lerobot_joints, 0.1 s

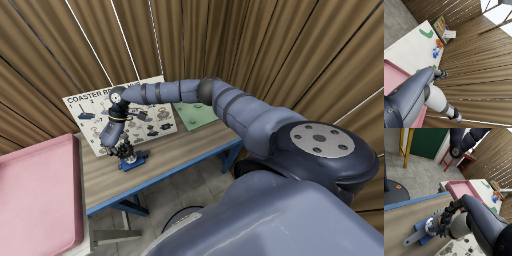R joints 69 19 -82 75 106 -68 -68, 495 27 985, -2 3 -100, -43 90 4, 20, tips 15 26 125, 24 60 126, 6 62 125, -10 41 66, -22 39 60. L joints 28 16 25 143 -5 -95 114, 476 444 1339, 100 1 7, -2 -92 40, 96, tips 15 12 123, 21 -106 124, 4 -106 125, -13 -107 122, -28 -104 102. Torso joints 817. Base. Head -36 55. Camera 108 -43 1518, 47 -34 -82, -59 -80 0
{"right_j1.pos": 68.9, "right_j2.pos": 18.8, "right_j3.pos": -82.1, "right_j4.pos": 75.3, "right_j5.pos": 106.4, "right_j6.pos": -68.2, "right_j7.pos": -68.3, "right_grip.pos": 21, "right_thumb_x.pos": 15.3, "right_thumb_y.pos": 25.8, "right_thumb_z.pos": 124.6, "right_index_x.pos": 23.9, "right_index_y.pos": 60.3, "right_index_z.pos": 126.1, "right_middle_x.pos": 6.5, "right_middle_y.pos": 62.1, "right_middle_z.pos": 125.3, "right_ring_x.pos": -9.8, "right_ring_y.pos": 40.7, "right_ring_z.pos": 65.7, "right_little_x.pos": -21.5, "right_little_y.pos": 39.3, "right_little_z.pos": 59.6, "left_j1.pos": 27.8, "left_j2.pos": 15.9, "left_j3.pos": 24.5, "left_j4.pos": 142.7, "left_j5.pos": -5.3, "left_j6.pos": -95.2, "left_j7.pos": 113.6, "left_grip.pos": 100, "left_thumb_x.pos": 15.0, "left_thumb_y.pos": 12.0, "left_thumb_z.pos": 123.1, "left_index_x.pos": 21.1, "left_index_y.pos": -105.7, "left_index_z.pos": 124.2, "left_middle_x.pos": 4.0, "left_middle_y.pos": -106.2, "left_middle_z.pos": 125.3, "left_ring_x.pos": -12.6, "left_ring_y.pos": -106.9, "left_ring_z.pos": 121.5, "left_little_x.pos": -28.2, "left_little_y.pos": -104.4, "left_little_z.pos": 102.2, "t1.pos": 816.8, "forward.pos": 0.0, "left.pos": 0.0, "turn_left.pos": 0.0, "pan.pos": -36.4, "tilt.pos": 54.6}

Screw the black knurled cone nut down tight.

{"right_j1.pos": 68.9, "right_j2.pos": 18.7, "right_j3.pos": -82.1, "right_j4.pos": 75.2, "right_j5.pos": 106.4, "right_j6.pos": -68.1, "right_j7.pos": -68.3, "right_grip.pos": 3, "right_thumb_x.pos": 17.3, "right_thumb_y.pos": 46.8, "right_thumb_z.pos": 118.6, "right_index_x.pos": 21.9, "right_index_y.pos": 50.3, "right_index_z.pos": 122.1, "right_middle_x.pos": 5.5, "right_middle_y.pos": 54.1, "right_middle_z.pos": 121.3, "right_ring_x.pos": -9.8, "right_ring_y.pos": 40.7, "right_ring_z.pos": 62.8, "right_little_x.pos": -20.7, "right_little_y.pos": 39.3, "right_little_z.pos": 56.7, "left_j1.pos": 27.8, "left_j2.pos": 15.9, "left_j3.pos": 24.6, "left_j4.pos": 142.7, "left_j5.pos": -5.2, "left_j6.pos": -95.2, "left_j7.pos": 113.6, "left_grip.pos": 100, "left_thumb_x.pos": 15.0, "left_thumb_y.pos": 12.0, "left_thumb_z.pos": 123.1, "left_index_x.pos": 21.1, "left_index_y.pos": -105.6, "left_index_z.pos": 124.2, "left_middle_x.pos": 4.0, "left_middle_y.pos": -106.2, "left_middle_z.pos": 125.3, "left_ring_x.pos": -12.6, "left_ring_y.pos": -106.9, "left_ring_z.pos": 121.5, "left_little_x.pos": -28.2, "left_little_y.pos": -104.4, "left_little_z.pos": 102.2, "t1.pos": 816.8, "forward.pos": 0.0, "left.pos": 0.0, "turn_left.pos": 0.0, "pan.pos": -36.3, "tilt.pos": 54.6}
